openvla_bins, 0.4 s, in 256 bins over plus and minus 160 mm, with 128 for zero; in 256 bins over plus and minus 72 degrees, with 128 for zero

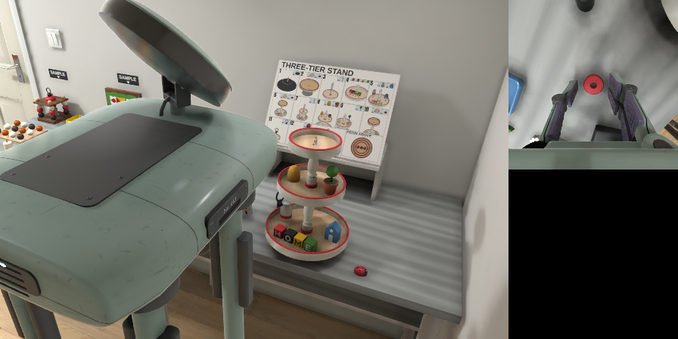R -31 120 1396, 14 86 50, 10 49 -87, 52. Base. Camera 816, 1 -87 -49

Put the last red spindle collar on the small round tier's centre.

128 129 129 128 128 129 65 128 128 128
